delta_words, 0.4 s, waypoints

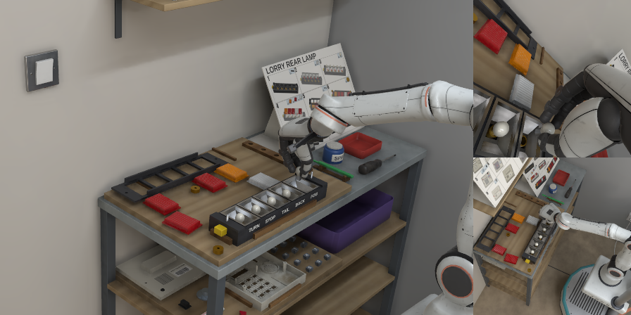R 233 861 1692, 20 95 26, -54 -12 83, 15, tips 22 47 177, 34 83 178, 9 85 178, -14 58 87, -30 57 78. Camera 969, 3 45 89, 100 -7 0

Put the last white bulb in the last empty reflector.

R right 5 down 30 near 9 tipnear 1 close 15t500505499i500499499m500497499r501500500l501500501
